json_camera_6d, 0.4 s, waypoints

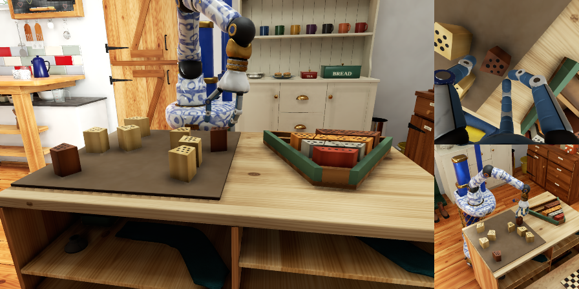R 36 -71 829, -12 94 32, 99 14 -4, 43, tips 0 -66 147, 10 6 147, -10 6 147. Base. Camera 285, -2 -95 -30
{"arm": {"position": [0.036, -0.071, 0.829], "rotation": [0.078, -0.307, 0.948, 0.989, 0.141, -0.036], "gripper": 0.043, "thumb": [0.000, -0.066, 0.147], "index": [0.010, 0.006, 0.147], "middle": [-0.010, 0.006, 0.147]}, "base": [0.000, 0.000, 0.000]}

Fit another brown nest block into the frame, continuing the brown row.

{"arm": {"position": [0.034, -0.042, 0.839], "rotation": [0.079, -0.305, 0.949, 0.989, 0.141, -0.037], "gripper": 0.043, "thumb": [0.000, -0.065, 0.147], "index": [0.010, 0.006, 0.146], "middle": [-0.010, 0.006, 0.147]}, "base": [0.000, 0.000, 0.000]}
